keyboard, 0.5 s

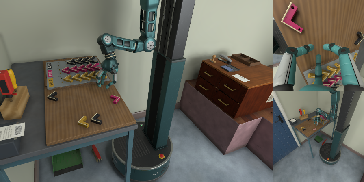R -154 549 890, -32 93 -17, -93 -27 26, 32, tips 0 -24 152, 21 12 153, -21 12 153. Base. Camera 1487, 4 55 84, 100 -6 0

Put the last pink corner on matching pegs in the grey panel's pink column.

> d79 f9 s49 i7 e18 l18
